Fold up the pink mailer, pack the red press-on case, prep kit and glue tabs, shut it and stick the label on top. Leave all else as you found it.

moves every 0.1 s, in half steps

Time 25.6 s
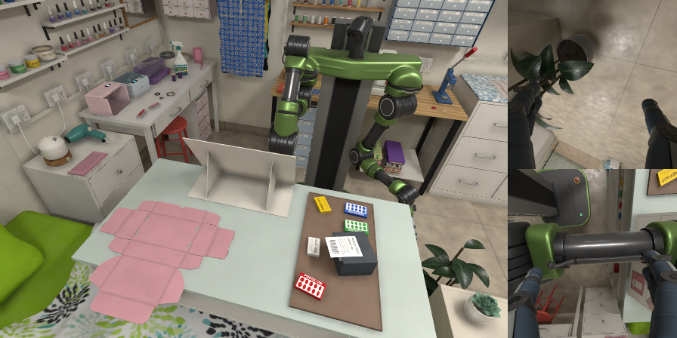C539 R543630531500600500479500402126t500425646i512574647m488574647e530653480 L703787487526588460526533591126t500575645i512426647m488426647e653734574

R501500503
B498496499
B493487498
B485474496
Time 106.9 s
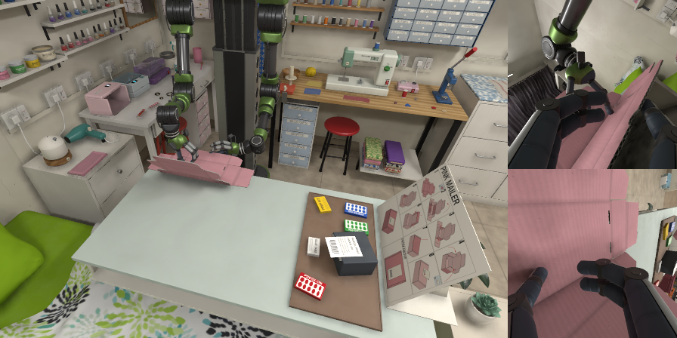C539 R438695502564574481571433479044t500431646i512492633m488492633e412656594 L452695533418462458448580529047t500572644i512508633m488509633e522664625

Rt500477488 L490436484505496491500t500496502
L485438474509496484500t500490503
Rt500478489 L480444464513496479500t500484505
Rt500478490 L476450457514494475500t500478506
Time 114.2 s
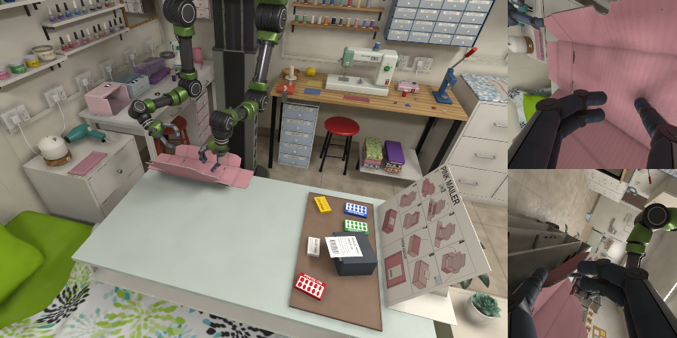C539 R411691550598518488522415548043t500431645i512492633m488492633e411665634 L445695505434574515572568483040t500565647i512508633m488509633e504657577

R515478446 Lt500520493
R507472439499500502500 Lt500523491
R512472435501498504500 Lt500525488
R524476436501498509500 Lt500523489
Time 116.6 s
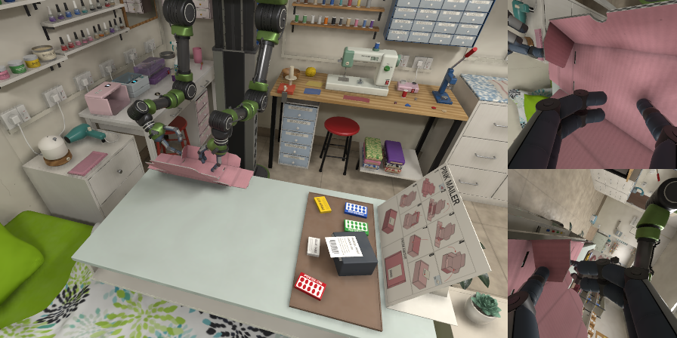C539 R416685532597524490526416548042t500433647i512492633m488492633e405664622 L445695505434573515571568483042t500568645i512508633m488509633e504657577

R423510444500490519500 Lt500518494
R422512416502486528500 Lt500515495
R425514405504484528500 Lt500514496
R431516400502482526500
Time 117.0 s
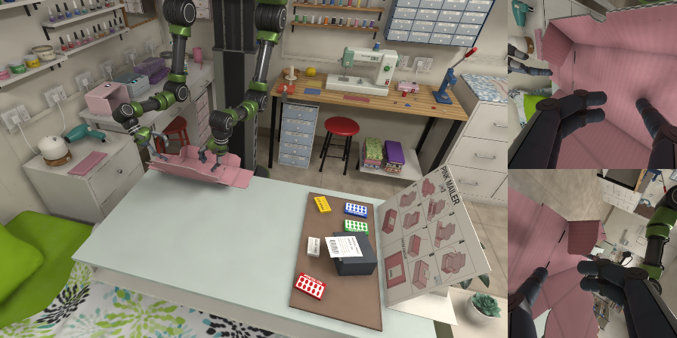C539 R403687520593536497533419549043t500432646i512492633m488492633e396660606 L445695505434574515572568483041t500566646i512508633m488509633e504657577

R447518403500480519500 Lt500517495
R465522405499478510500 Lt500520493
R482520425499480504500 Lt500522490
R495512456
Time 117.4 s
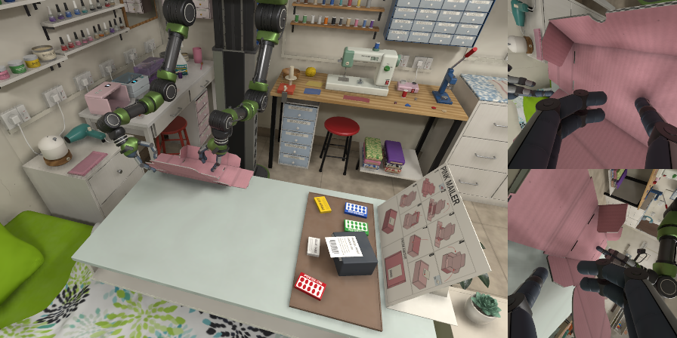C539 R395691504590542509531422554043t500432646i512492633m488492633e388649586 L445695505434574515572567483041t500566647i512508633m488509633e504657577

R501506484 Lt500518491
Lt500518490
Lt500520490
Lt500522490
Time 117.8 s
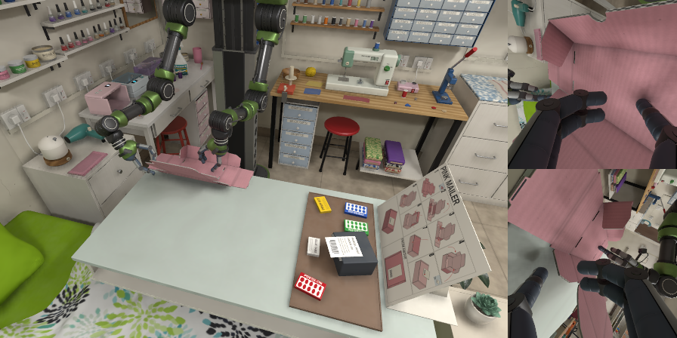C539 R395692502590543511531422554043t500432646i512492633m488492633e387647584 L445695505434574515572568483042t500567644i512508633m488509633e504657577

Lt500521492
Lt500516495
Lt500511498
Lt500507500
Lt500505501
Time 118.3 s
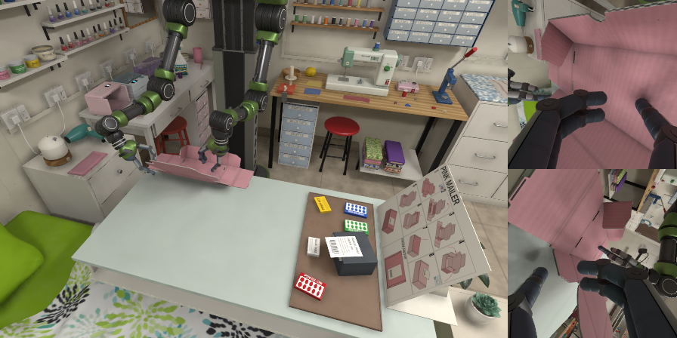C539 R395692502590543510531422554043t500432646i512492633m488492633e387647584 L445695505434574515572568483040t500565646i512508633m488509633e504657577

Lt500507500
Lt500512497
Lt500518494
Lt500523490
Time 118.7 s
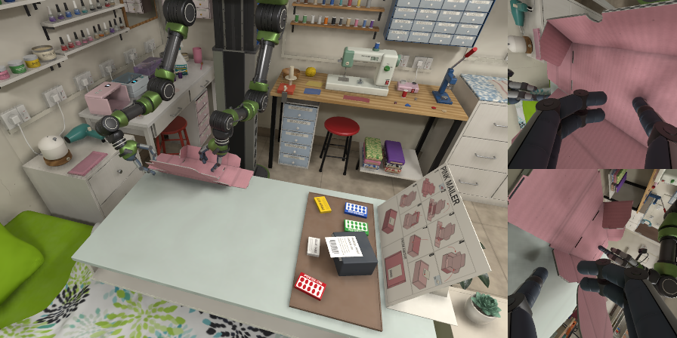C539 R395692502590543510531422554043t500432646i512492633m488492633e387647584 L446695505434574515572567483038t500563648i512508633m488509633e504657577

R504500499 Lt500524489
R523502499503500499500 Lt500522490
R546502500 Lt500522489
R553494513 Lt500523489
